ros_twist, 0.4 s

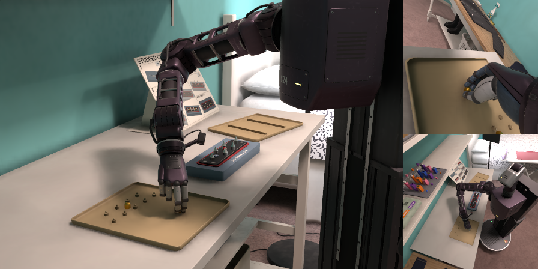R 343 -89 17, 0 0 -100, 18 98 0, 7, tips 13 30 104, 20 50 106, 5 50 105, -8 33 51, -18 33 47. Base. Camera 625 892 475, -31 -91 -27, -95 32 0

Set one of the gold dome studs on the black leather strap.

twist: {linear: {x: -0.001, y: -0.001, z: 0.041}, angular: {x: 0.00, y: 0.00, z: 0.00}}
gripper: {position: 0.000}
thumb: {thumb_x: 0.000, thumb_y: 0.000, thumb_z: 0.000}
index: {index_x: 0.000, index_y: 0.000, index_z: 0.000}
middle: {middle_x: 0.000, middle_y: 0.000, middle_z: 0.000}
ring: {ring_x: 0.000, ring_y: 0.002, ring_z: -0.004}
little: {little_x: 0.000, little_y: 0.001, little_z: -0.004}
cmd_vel: {linear: {x: 0.000, y: 0.000}, angular: {z: 0.000}}
